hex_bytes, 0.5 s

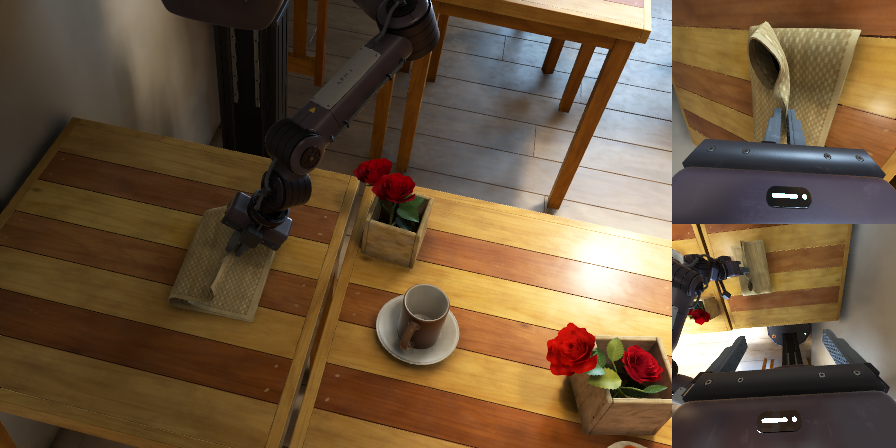R -253 575 989, 0 100 0, -97 0 23, 110. L -122 1035 827, -44 89 9, 87 45 -18, 8. Camera 1892, 5 76 65, 100 -6 0

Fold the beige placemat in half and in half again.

8008018008008008000008168A48218557FC804F00
